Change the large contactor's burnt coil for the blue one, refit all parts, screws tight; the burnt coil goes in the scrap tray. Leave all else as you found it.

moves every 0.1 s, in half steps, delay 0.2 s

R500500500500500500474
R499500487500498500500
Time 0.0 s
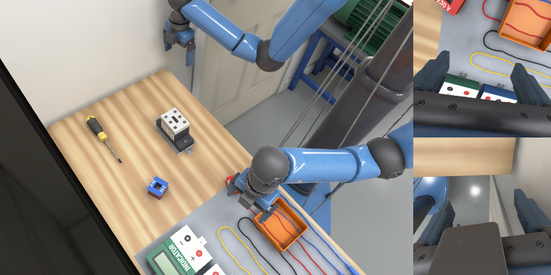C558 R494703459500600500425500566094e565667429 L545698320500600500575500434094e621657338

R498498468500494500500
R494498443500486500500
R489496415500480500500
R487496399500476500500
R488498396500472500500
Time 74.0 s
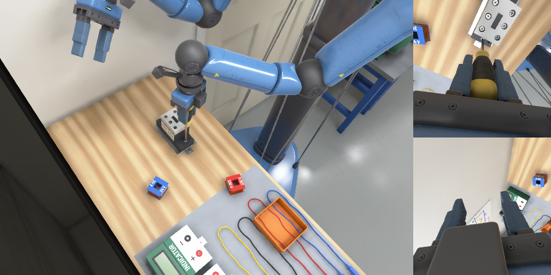C558 R445638383478566429548571551056e514649452 L504688382499600500536500593030e581647388

hold
L500506500500498500500
hold
L500504500
L502500501
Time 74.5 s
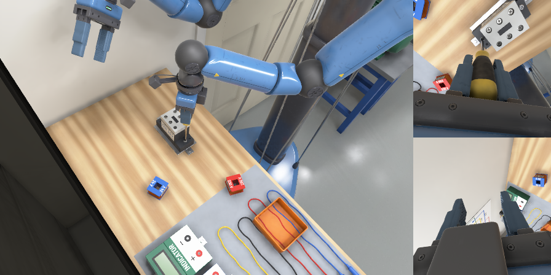C558 R445638383478566429548571551056e514649452 L503688382500600500518500598030e581647388

L502494501500506500500
L500494500500546500500
L498496499500588500500
L500496500500604500500
L500498500500606500500
L499500502500608500500
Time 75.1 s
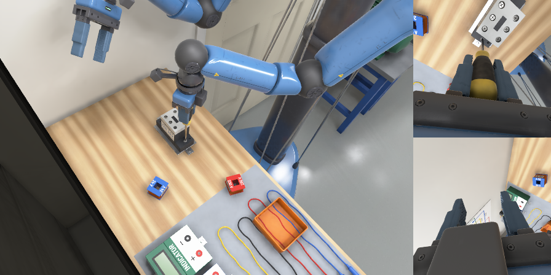C558 R444638383478566429548571551056e514649452 L503687382500600500559500581030e581647388

L499500502500608500500
L499498502500608500500
L500498500500608500500
L502498501500608500500
L502500501500608500500
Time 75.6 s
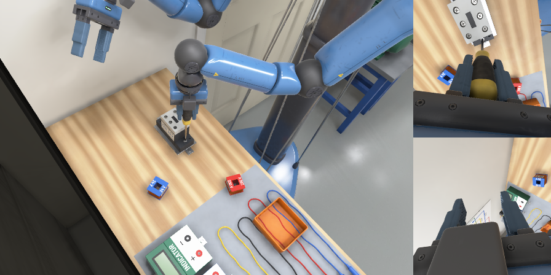C558 R444638383478566429548571551056e514649452 L503687382500600500600500490030e581646388

L501500502500608500500
L501498502500608500500
L500498500500608500500
L500500500500608500500
L502500501500608500500
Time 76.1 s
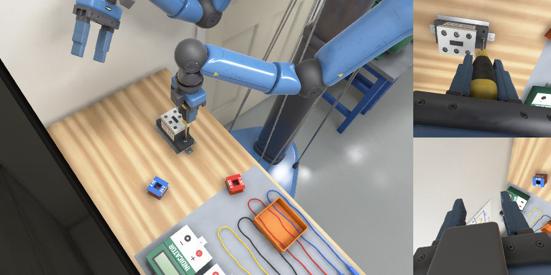C558 R444638383478566429548571551056e514649452 L503687382500600500542500409030e581646388

L502498501500608500500
L502498501500608500500
L502500501500608500500
L502500501500608500500
L502498501499608502500
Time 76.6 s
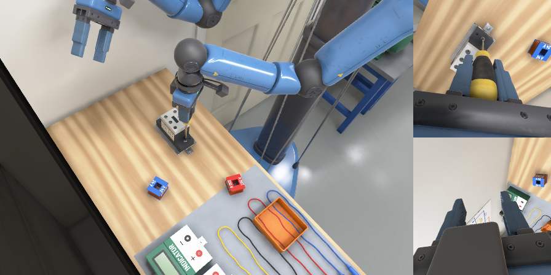C558 R444638383478566429548571551056e514649452 L504687382501600500452501413030e581646388

L501498498499608502500
L501500498500608500500
L500498500500608500500
L500500500500600500500
L500506500500562500500
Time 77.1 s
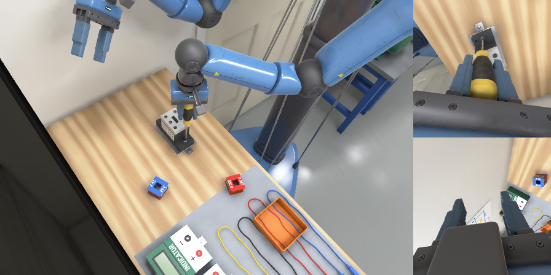C558 R444638383478566429548571551056e514649452 L504687382500600500400500498030e581647389

L500508500500514500500
L502508501500458500500
L502508501500412500500
L502506501500392500500
L500504500501390498500
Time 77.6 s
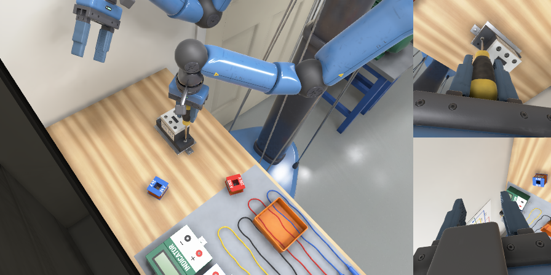C558 R445638383478566428548571551056e514649452 L504687382500600500405500531030e581647389

L500504500501390498500
L502504501500390500500
L502504501500390500500
L500506500500390500500
L500506500501390498500
